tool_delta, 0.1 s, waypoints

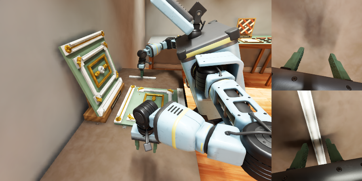R 39 586 1192, 0 100 0, -21 0 -98, 44. L 21 525 345, 0 100 0, -97 0 22, 63. Base. Camera 623, -3 54 84, 100 5 0

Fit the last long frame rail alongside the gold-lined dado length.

R500500505500500501500 L500500500500500498500 B500500500
